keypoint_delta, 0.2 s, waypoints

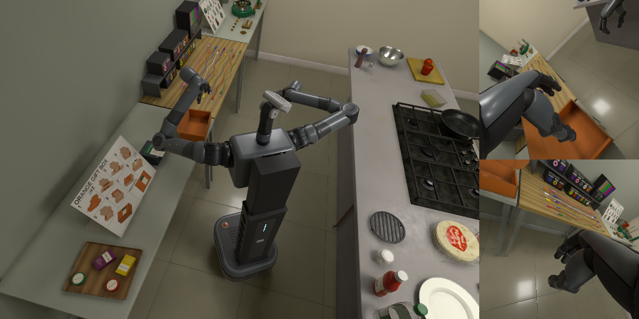R 308 1123 1359, 0 100 0, -67 0 74, 36, tips 17 21 123, 26 73 124, 6 73 125, -15 74 121. L -138 964 1214, 0 100 0, -38 0 -92, 84, tips 17 3 123, 28 -97 125, 6 -97 125, -17 -97 121. Base. Camera 2161, 6 78 62, 100 -7 0

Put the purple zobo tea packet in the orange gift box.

R500500500503500497497500504t500500500i500500500m500500499r500500500 L500500500t500500500i500500500m500501500r500500500 B500500571
